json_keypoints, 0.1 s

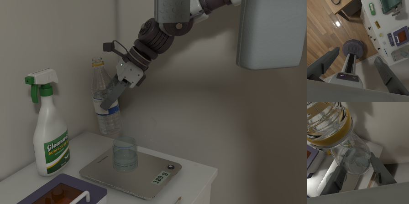R 412 -725 156, 61 -12 -78, -13 -99 4, 59. L 446 -5 484, 0 0 -100, 0 -100 0, 104. Camera 522 165 508, -25 -90 -37, -96 27 0
{"right": {"points": [338.8, -711.2, 250.0, 417.5, -685.8, 154.4, 407.2, -764.3, 157.9]}, "left": {"points": [446.0, -5.2, 603.5, 445.8, -67.0, 483.4, 445.8, 57.0, 483.6]}}

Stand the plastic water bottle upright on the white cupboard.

{"right": {"points": [359.1, -734.5, 223.3, 447.8, -710.7, 138.3, 439.0, -781.1, 138.9]}, "left": {"points": [445.8, -5.2, 603.6, 445.7, -67.0, 483.5, 445.8, 57.0, 483.7]}}
